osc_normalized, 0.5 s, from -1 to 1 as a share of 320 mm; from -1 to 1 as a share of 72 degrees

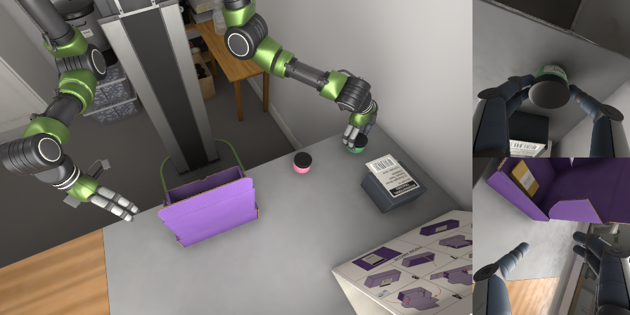R 447 -208 184, 56 53 -64, 47 44 77, 68, tips 0 -43 145, 12 42 147, -12 42 146. L 428 546 39, 20 5 -98, -22 97 0, 51, tips 0 33 145, 12 -34 147, -12 -36 147. Base. Camera 780 5 753, -54 15 -83, 38 92 -8

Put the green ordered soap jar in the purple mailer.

[0.000, 0.000, 0.000, 0.000, 0.000, 0.000, -0.09, 0.000, 0.000, 0.000, 0.000, 0.000, 0.000, 0.000, 0.000, 0.000, -0.002, -0.005, 0.088, -0.001, -0.020, 0.000, 0.43, 0.000, 0.000, 0.000, 0.000, 0.000, 0.000, 0.000, 0.000, 0.000, 0.000, 0.000, 0.000]
